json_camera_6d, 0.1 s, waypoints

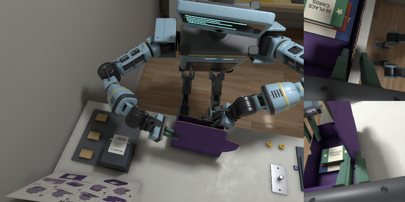R 111 158 923, 87 42 24, -25 82 -51, 6. L 311 108 1030, -38 41 83, 24 -82 52, 22. Base. Camera 1812, -7 -55 -83
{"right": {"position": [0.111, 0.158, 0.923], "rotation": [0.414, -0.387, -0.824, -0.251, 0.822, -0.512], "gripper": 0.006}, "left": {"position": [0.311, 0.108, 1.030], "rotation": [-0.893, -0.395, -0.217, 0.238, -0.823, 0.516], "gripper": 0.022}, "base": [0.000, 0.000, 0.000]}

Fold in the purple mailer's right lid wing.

{"right": {"position": [0.111, 0.158, 0.924], "rotation": [0.416, -0.392, -0.820, -0.247, 0.820, -0.517], "gripper": 0.000}, "left": {"position": [0.324, 0.092, 0.992], "rotation": [-0.887, -0.408, -0.218, 0.247, -0.816, 0.522], "gripper": 0.028}, "base": [0.000, 0.000, 0.000]}
